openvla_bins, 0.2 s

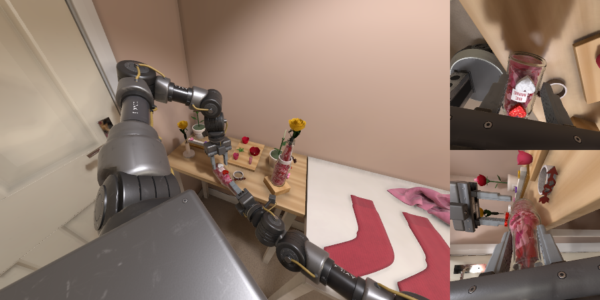R 39 157 625, -48 -42 77, 36 71 61, 36. L -24 67 696, 8 86 51, 88 -30 36, 49. Base. Head 54 39. Camera 567, 0 -78 -63

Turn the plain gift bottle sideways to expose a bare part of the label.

128 128 128 128 128 128 63 127 126 127 128 128 128 113 128 128 128 128 128
